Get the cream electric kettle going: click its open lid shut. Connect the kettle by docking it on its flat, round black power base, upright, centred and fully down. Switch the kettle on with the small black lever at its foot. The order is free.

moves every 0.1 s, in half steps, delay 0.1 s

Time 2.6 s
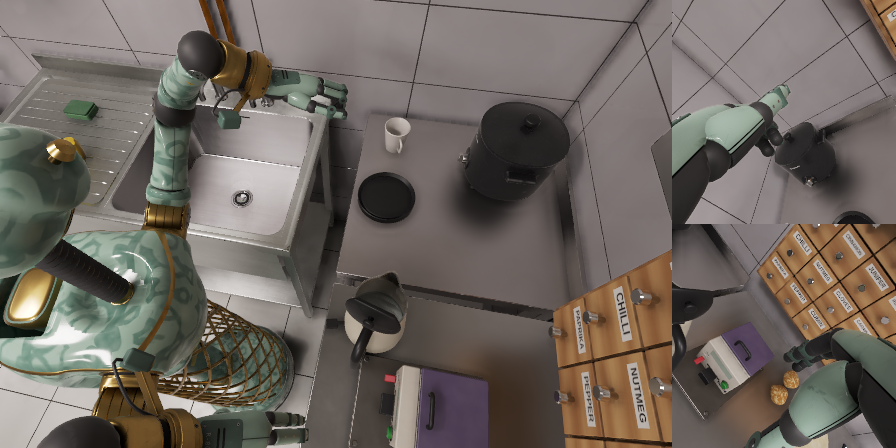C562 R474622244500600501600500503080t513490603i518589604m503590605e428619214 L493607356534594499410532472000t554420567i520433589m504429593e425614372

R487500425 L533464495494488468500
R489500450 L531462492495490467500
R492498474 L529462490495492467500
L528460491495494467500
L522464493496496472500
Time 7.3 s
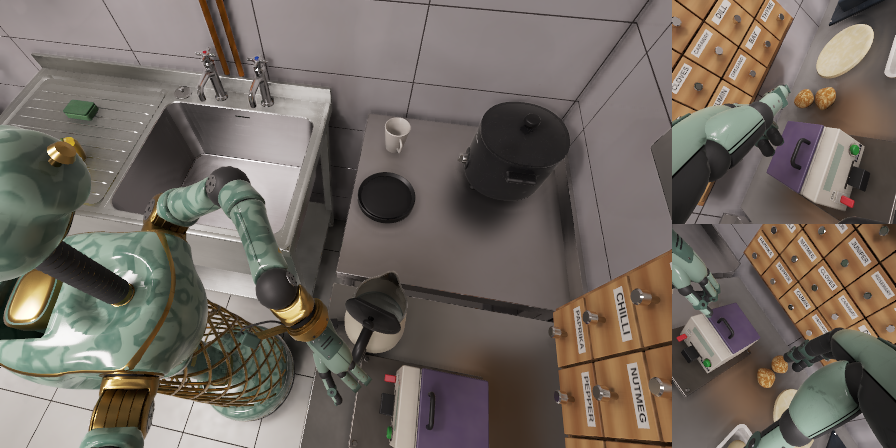C562 R472623227500600500600500503080t513490603i518589604m503590605e425624208 L498659271511599503424506564000t554420567i520433589m504429593e451624336

L504504538518470498500e502506484
L501500531514478496500e501506487
L498498523509484496500e502506489
L497498514504490499500
hold
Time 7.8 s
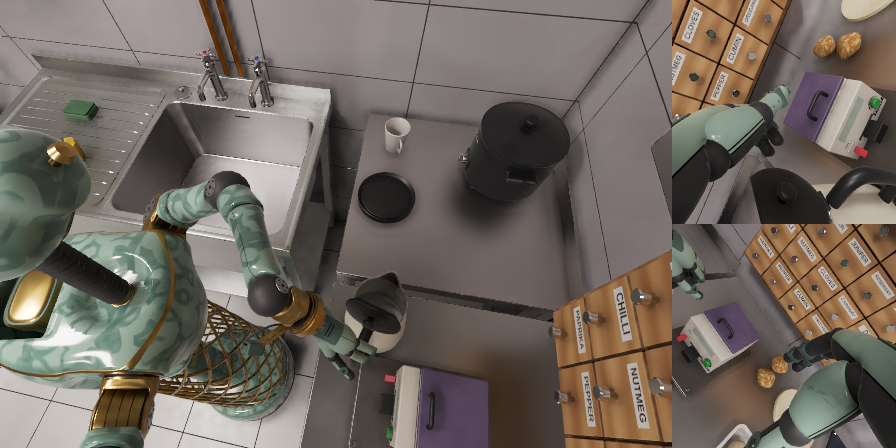C562 R472622227500600500600500503080t513490603i518589604m503590605e425624208 L500660280509598518411500546000t554420567i520433589m504429593e451624334

L498502504
hold
hold
L496516505
L494536506
L494556506
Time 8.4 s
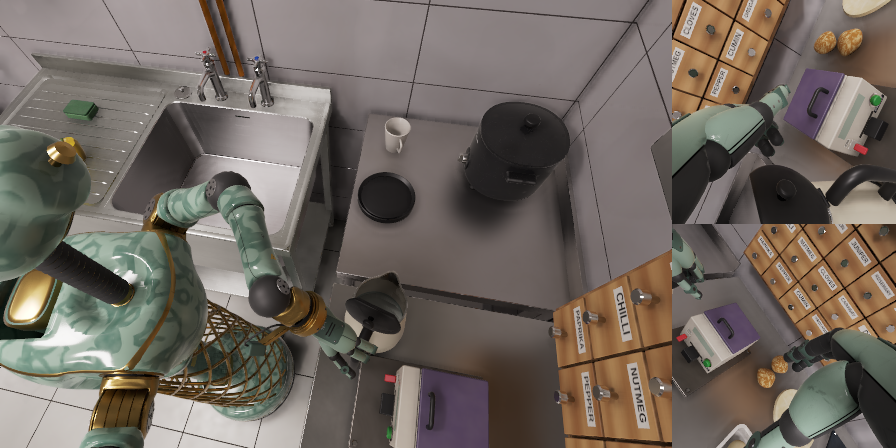C562 R472623227500600500600500503080t513490603i518589604m503590605e425624208 L500661280509598518411500545000t554420567i520433589m504429593e452624334

L498568511501500497500
L510554529
L520530549
L526510562e514516543
L530500567
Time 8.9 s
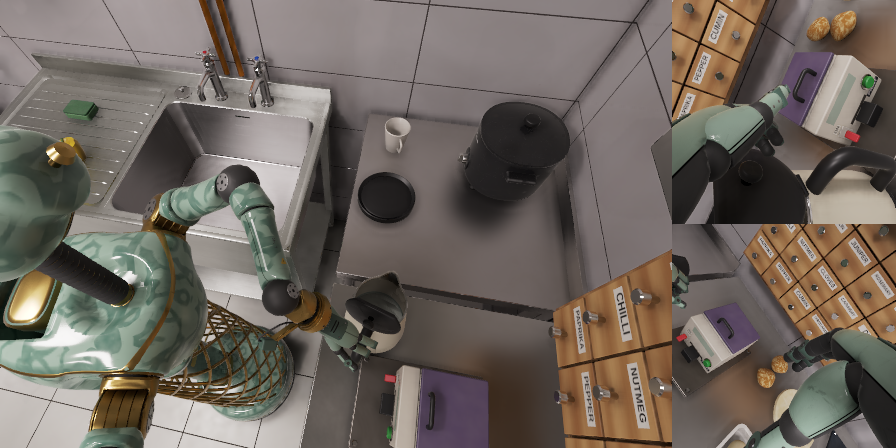C562 R472623226500600500600500503080t513490603i518589604m503590605e425624208 L502675286510598519411500545000t554420567i520433589m504429593e454627341

L530502567
L530506564
L527514559
L522520552
L519524543
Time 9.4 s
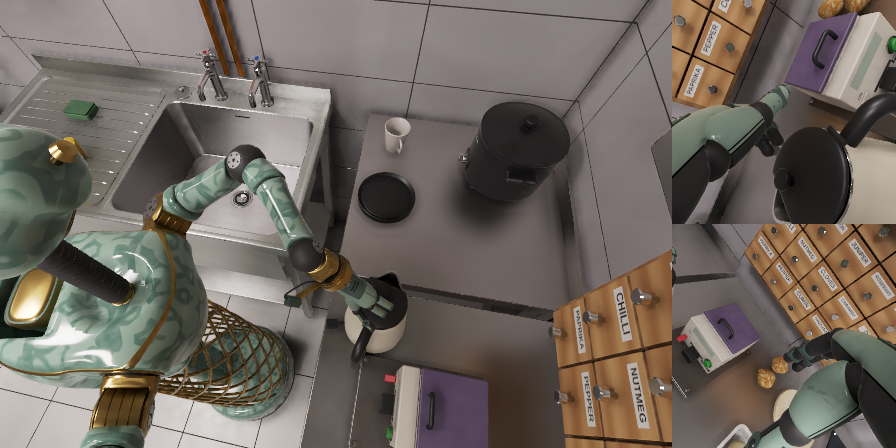C562 R472622227500600500600500503080t513490603i518589604m503590605e425624208 L511677304510598518411501545000t554420567i520433589m504429593e455630354

L515526533e509524518
L508526523
L504524517
L500520512
L497518507
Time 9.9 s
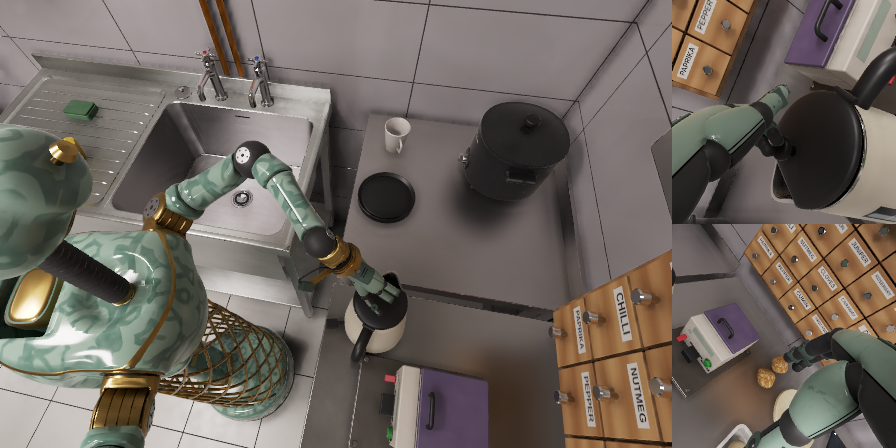C562 R472622227500600500600500503080t513490603i518589604m503590605e424624208 L515684312510598519411500545000t554420567i520433589m504429593e456634359

L499522506
L499524506m500500502
R501500504 L497522507
Lm500499504
Li499500501m501500505
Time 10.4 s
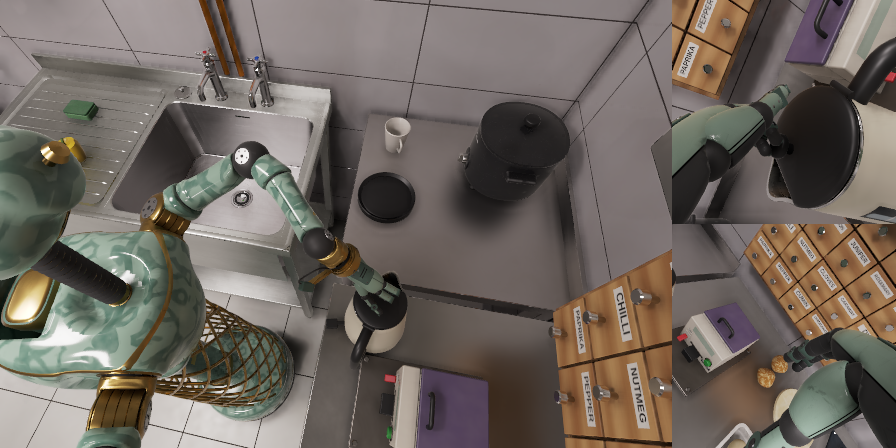C562 R471622226500600500600500503080t513490603i518589604m503590605e425624208 L515685312512598518411503545000t554420567i520433587m504429590e457635360

hold
L499518506i499499501m501499506
L497506502i500499501
L494494494m501498507
L490488473497500507500
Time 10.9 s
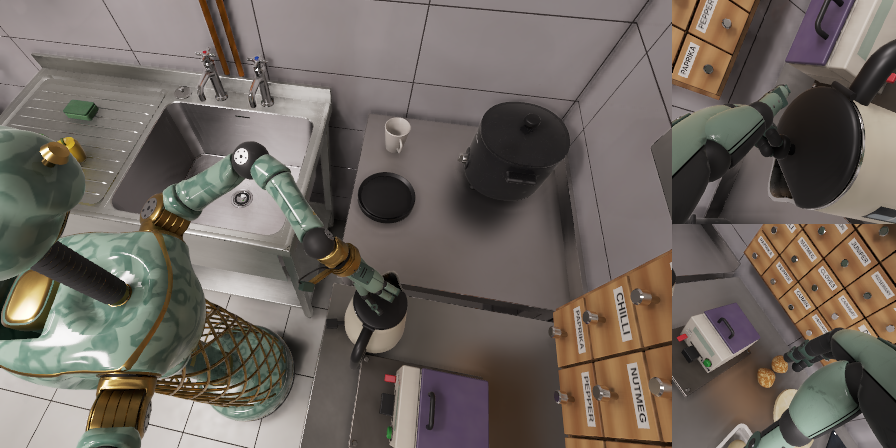C562 R472623227500600500600500503080t513490603i518589604m503590605e425624208 L515684312512598518411502545000t554420567i519432588m504430593e457635360

L485486448491500508500
L482496426487500509500e515510454
L480506415485500510500m500500498
L479518425486500507500m499501496
L482524440487500506500
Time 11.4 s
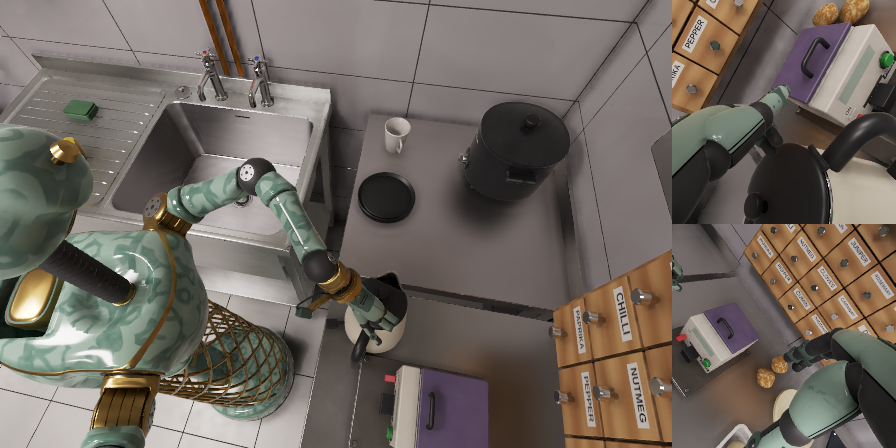C562 R472622226500600500600500503080t513490603i518589604m503590605e424624208 L512684294504600508410500545000t554420567i519432588m505428596e459635350

L486522464
L488518482496500501500
L491512494
hold
hold
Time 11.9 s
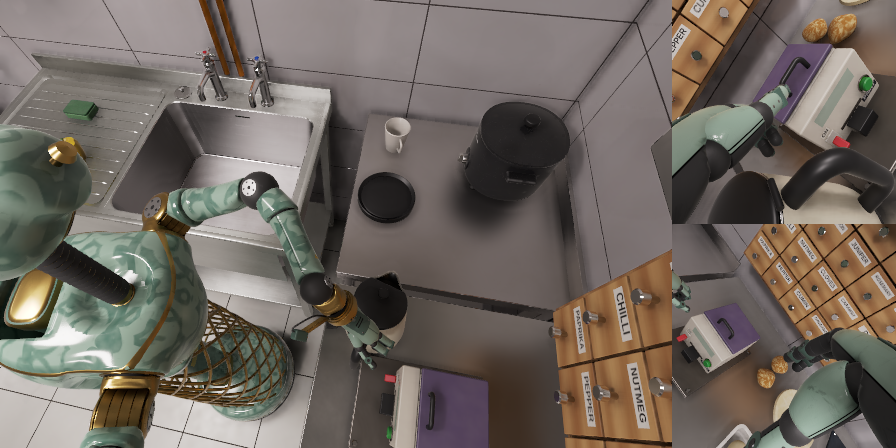C562 R472622227500600500600500503080t513490603i518589604m503590605e425624208 L510689286502600503410500545000t554420567i519432588m504429594e460638344

hold
hold
hold
hold
L497498502
hold
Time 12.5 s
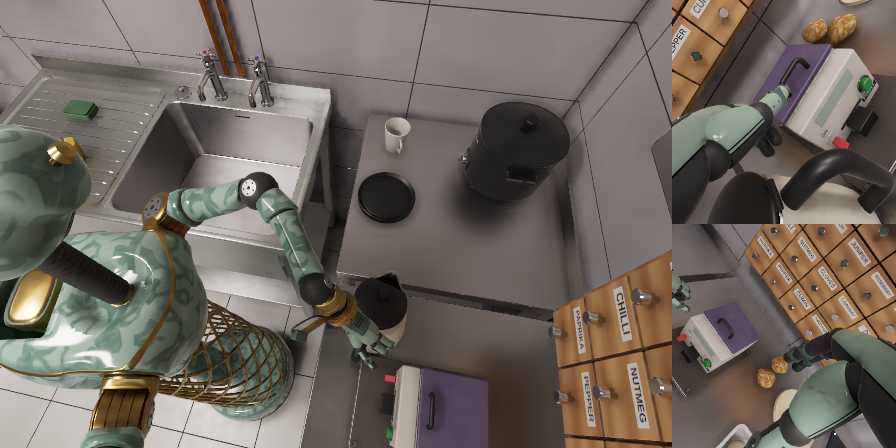C562 R472622227500600500600500503080t513490603i518589604m503590605e424624208 L510689286502600503411500545000t554420567i519432588m504429594e460638344

L497500502
hold
L497502502
L498514504
L498528504
L495538503498500501500e511526498
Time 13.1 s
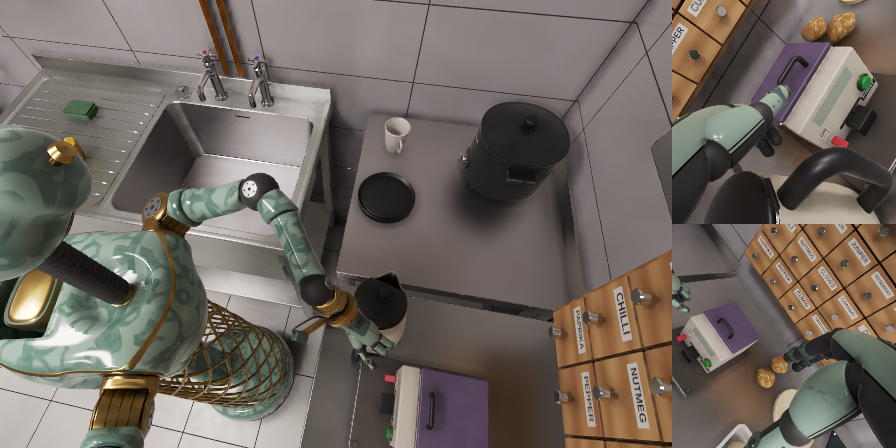C562 R472622227500600500600500503080t513490603i518589604m503590605e424624208 L510691286502600503410500545000t554420567i519432588m504429594e461638343

L495546503
L496548505
L494544506
L487532509
L479518512
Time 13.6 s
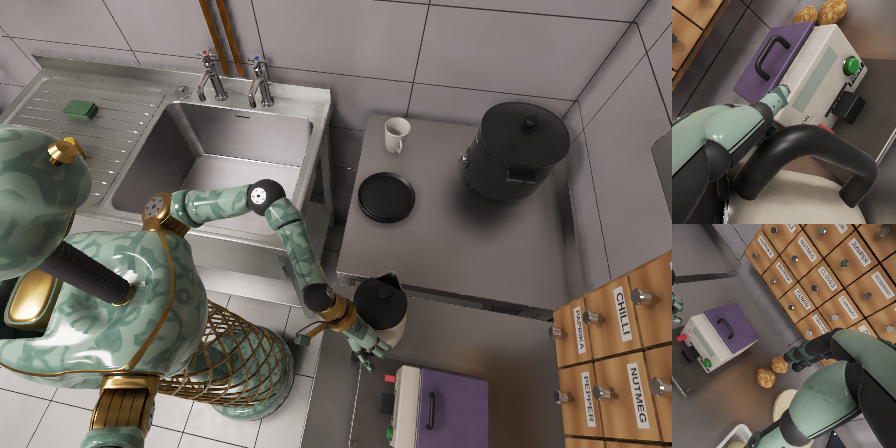C562 R472622227500600500600500503080t513490603i518589604m503590605e424624208 L510703286501600503411500545000t554420567i519432588m504429594e463643343

L476506514
L474498515
L476498514
L479498512
L487498509
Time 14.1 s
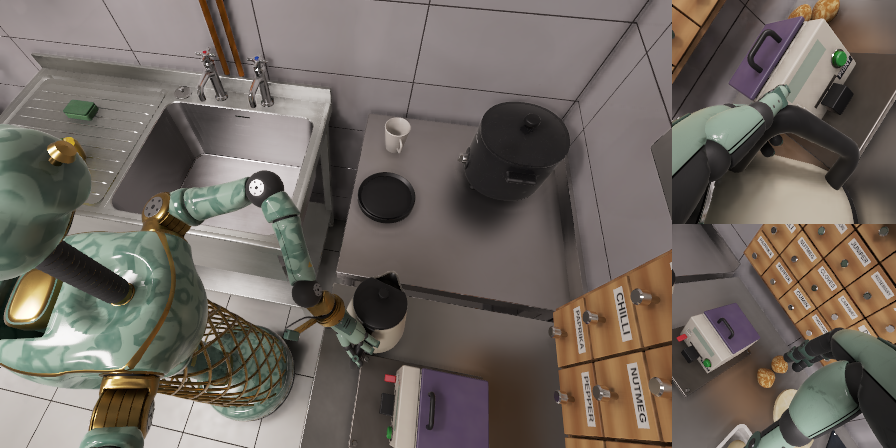C562 R472622227500600500600500503080t513490603i518589604m503590605e424624208 L504704289502600503411500545000t554420567i519432588m504429594e462641347

hold
Li500501500
Lm500511495
Lm500512493
Lm500511493
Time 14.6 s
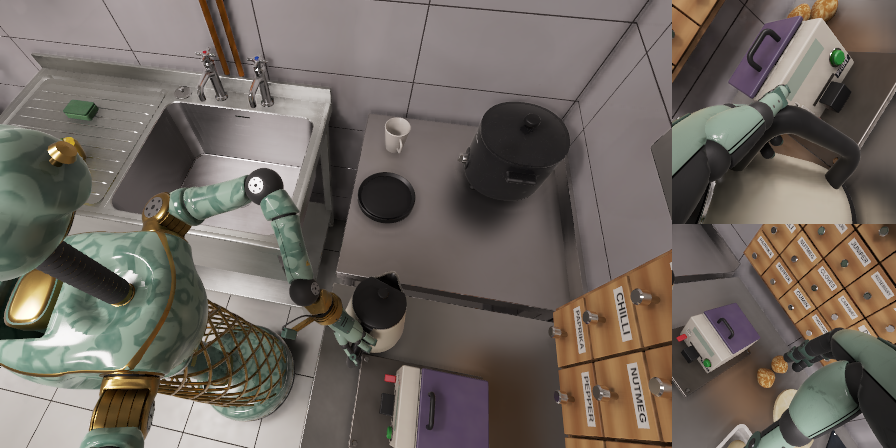C562 R472622227500600500600500503080t513490603i518589604m503590605e424624208 L503704289501600503411500545000t554420567i519432588m504435591e461641348

Lm500510492
Li500506496m500503498
Lt499499500i500508495m500504497
Lt497499499i500508495m500505496
Lt496498499i500508495m500506494
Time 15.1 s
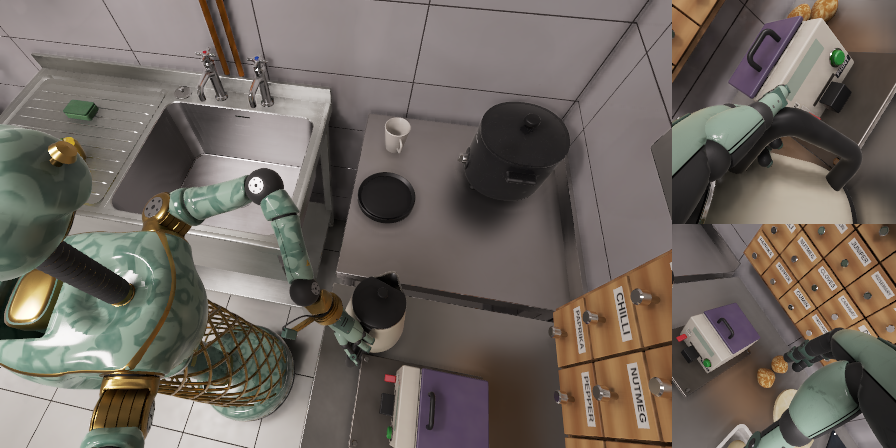C562 R472622227500600500600500503080t513490603i518589604m503590605e424624208 L503704289501600503411500545000t554419567i519439584m504445583e461641348

Li500508494m501506493
Lt496498499i500508494m501506493
Lt496498499i499506495m500505494
Li499505495m500504494
Lt499500500i500505495m500504494
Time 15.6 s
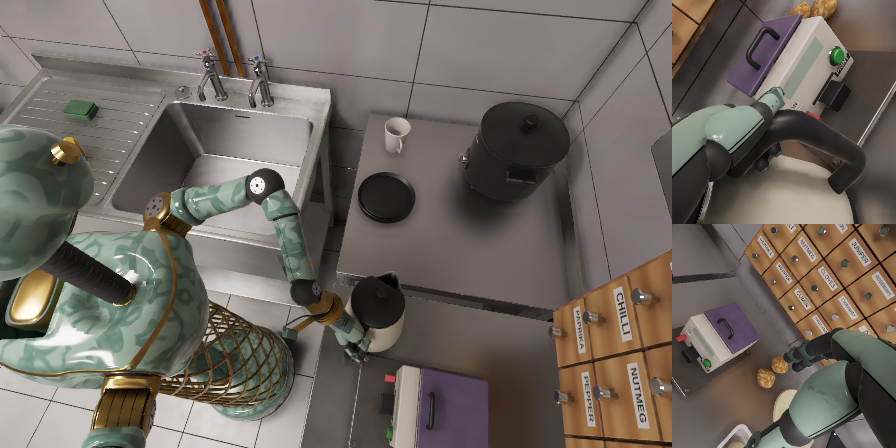C562 R472622227500600500600500503080t513490603i518589604m503590605e424624208 L503705289501600503411500545000t549417566i519449578m504453576e462641348

Li500505494m500504493
Lt502501501i500505494
L497496502502500499500t504502501i500504494m500503493
L498496501t505502501i500504494m500503493
L498498501502500499500t504502501i500504494
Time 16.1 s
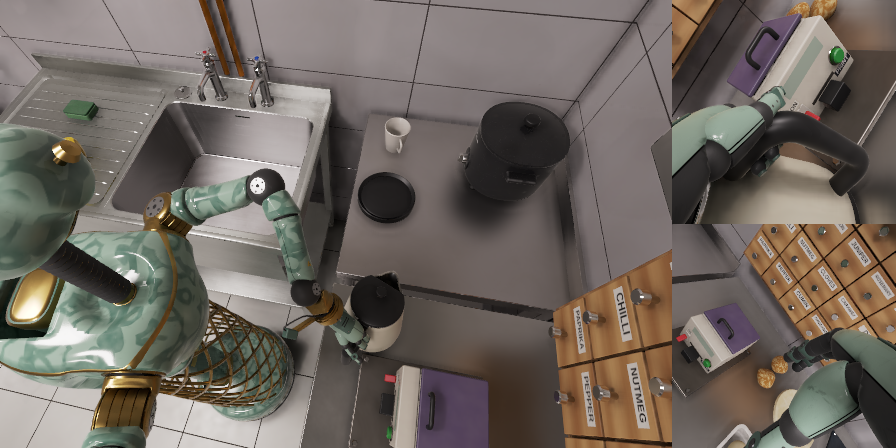C562 R472622227500600500600500503080t513490603i518589604m503590605e424624208 L504705289501600504411500545000t551418566i519454574m504458572e462641348

L498498501503500498500i500504494m500503493
L501498502504500495500i500504494
L504498499m500502493
L507498500504500495500i500503494m500502493
L507498500503500493500i500503494e504512488
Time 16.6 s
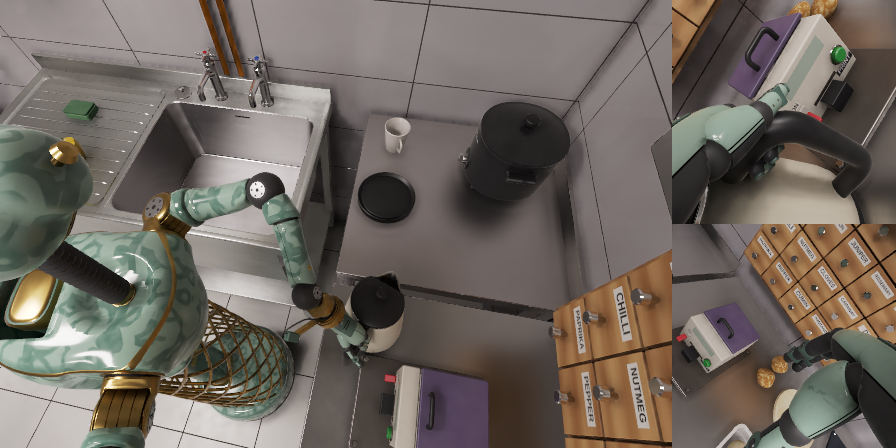C562 R472622226500600500600500503080t513490603i518589604m503590605e424624208 L505705288504600505411501545000t554419566i518457572m504461569e462641346

L507500500503500493500i500503495m500502495
L507498500506500494500i500502495m500501495
L506500498506500494500i500502494m500501494
L506500498504500495500
L503500501505500497500i500502493m500501493
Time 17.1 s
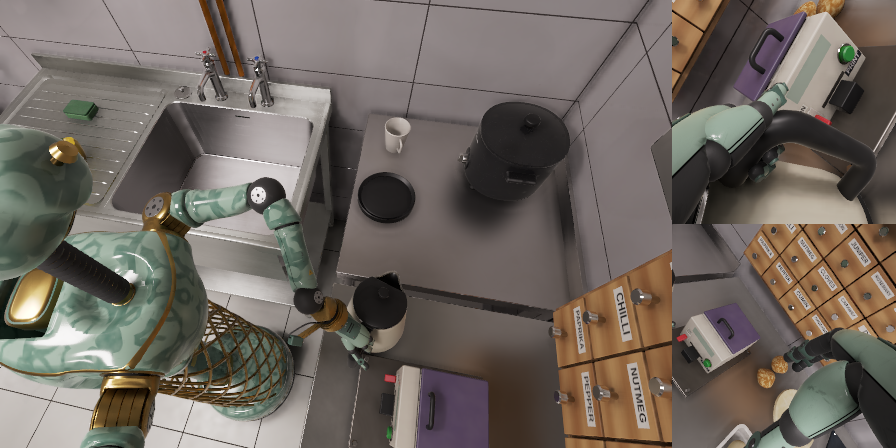C562 R472622227500600500600500503080t513490603i518589604m503590605e424624208 L508706288509599507411505545000t554418565i518459570m504463568e462643344

Li500503494m500501492
Li500503494m500501492
Li500503493m500501492
Lm500501492
hold
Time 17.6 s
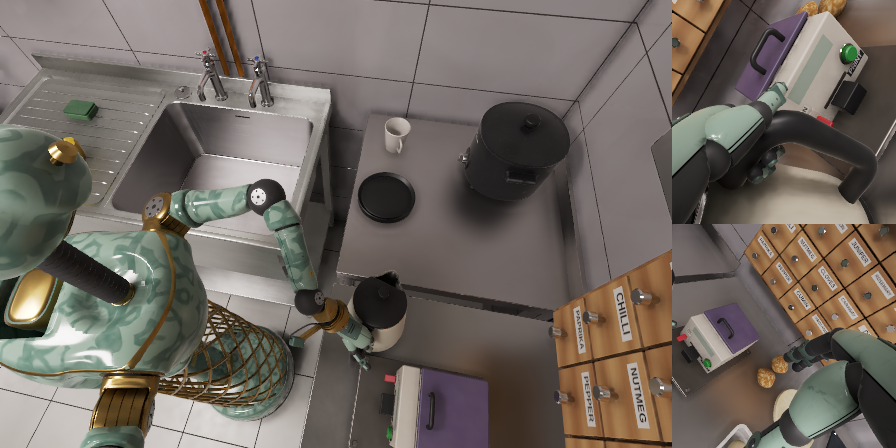C562 R472622227500600500600500503080t513490603i518589604m503590605e425624208 L509706287510599507411506545000t554418565i518461569m504465566e463643344

Li500502493m500501492
hold
Li500502493m500501492
L494496506i500502493
Lm500501492
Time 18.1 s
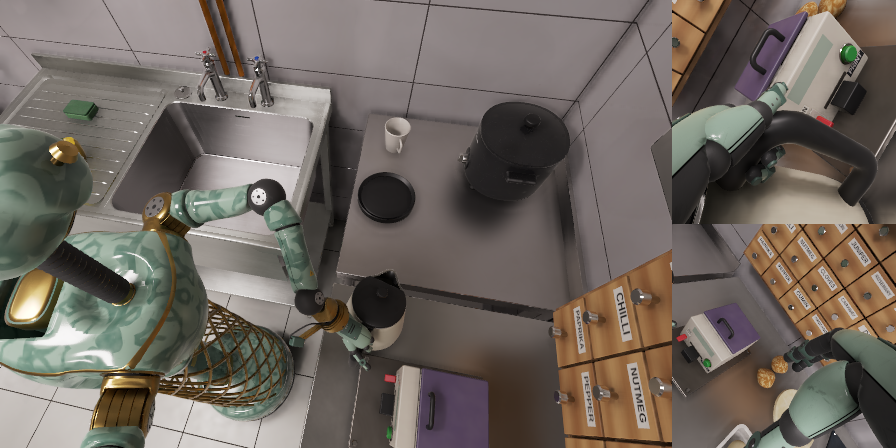C562 R472622227500600500600500503080t513490603i518589604m503590605e424624208 L509706288510599507411506545000t554418565i518462568m504466565e463643344

L495496503i500502493
hold
Lm500500492
L497494502508500495500i500502493
L501486504516500487500m500500492
